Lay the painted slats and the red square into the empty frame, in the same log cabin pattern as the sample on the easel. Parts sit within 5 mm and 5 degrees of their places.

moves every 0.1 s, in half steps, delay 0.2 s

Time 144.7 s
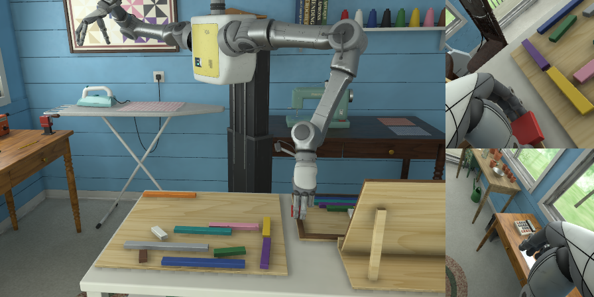C518 R357515680500600500416500446104t509490633i525612635m507613635r489613631e379502773 L562636510502598519513481597041t514479634i526422636m507421636r489456566e603513562

L606512535504496498500
L583510526503496500500e545520577
L556508519e545540587
L541508518503498500500e535540580
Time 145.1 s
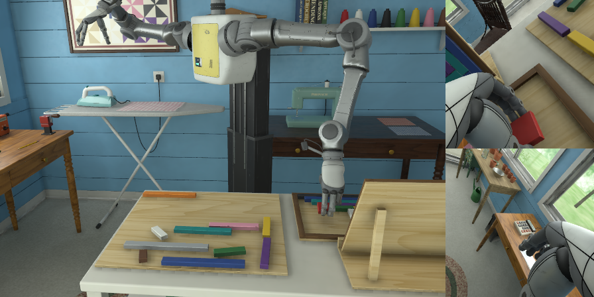C518 R357515680500600500416500446104t509490633i525612635m507613635r489613631e379502773 L583638516502598522511478597041t514479634i526422636m507421636r489456566e611515575

L537508517e522532558
L534508515e516522546
L533510512501500498500e512516538
L530508510e509510529
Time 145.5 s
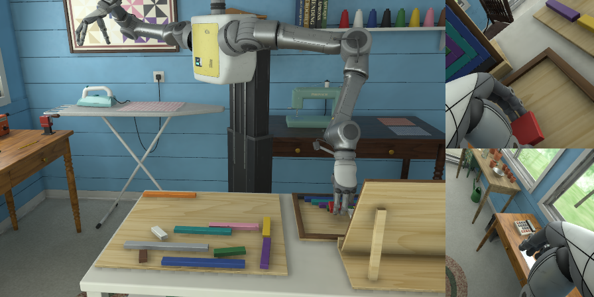C518 R357515680500600500416500446104t509490633i525612635m507613635r489613631e379502773 L591640520502597523510477597041t514479634i526422636m507421636r489456566e617522589

L517504507e505500516
L505502504e502496504
Le502494501
hold
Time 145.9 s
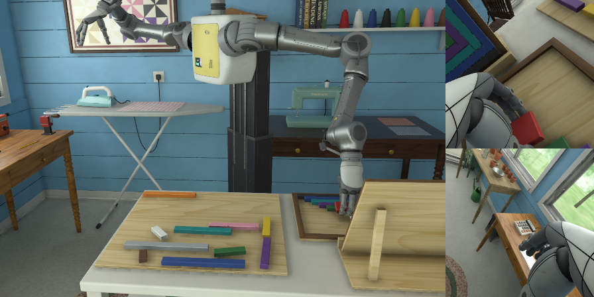C518 R357515680500600500416500446104t509490633i525612635m507613635r489613631e379502773 L595640521502597524510476597041t514479634i526422636m507421636r489456566e618525592

hold
L502514501500496500500
L502526501
L500526500
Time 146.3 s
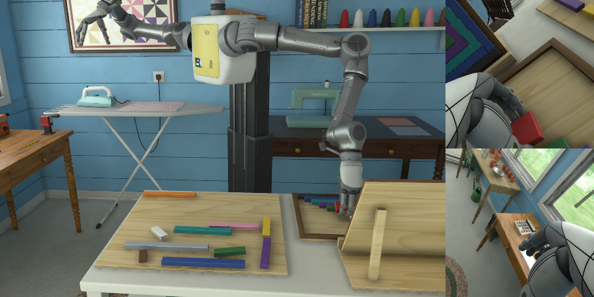C518 R357515680500600500416500446104t509490633i525612635m507613635r489613631e379502773 L595641521502597524509476597041t514479634i526422636m507421636r489456566e618526593

L500518500
hold
L500504503
hold
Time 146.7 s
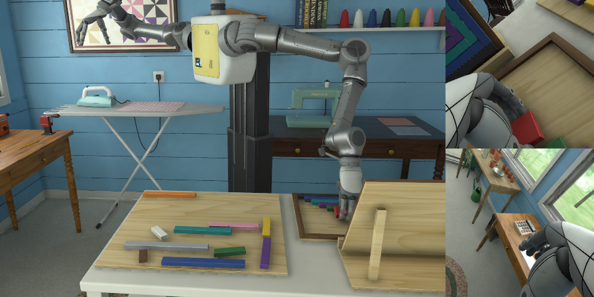C518 R357515680500600500416500446104t509490633i525612635m507613635r489613631e379502773 L595645521502597524508476597041t514479634i525422636m507421636r489456566e617530593

hold
L503502502t501498500i500501500m500501500
L508502503t500501500i500501500m500501500
L508500503i500499500m500499500
L505500504
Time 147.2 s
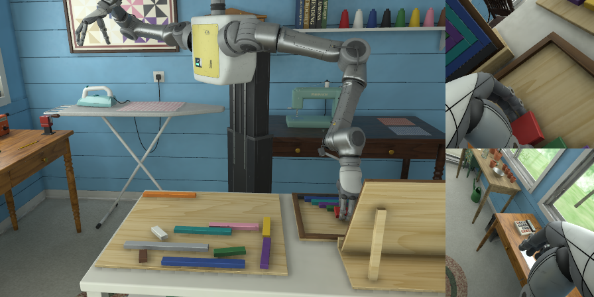C518 R357515680500600500416500446104t509490633i525612635m507613635r489613631e379502773 L595645521502597524508476597041t514479634i526422636m507421636r489456566e617530593

L502498504t500501500i500498500m500498500
L502498504m500498500
L501498508t499504500i500495500m500496500r500500501
L502500514t500502500r500500503
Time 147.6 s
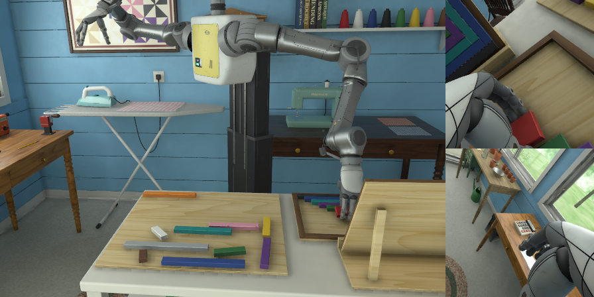C518 R357515680500600500416500446104t509490633i525612635m507613635r489613631e379502773 L596644522502597524508476597044t513480634i526420636m507420636r489456566e618529594

L502502514r500500504
L502502511500498500500
hold
L502502501
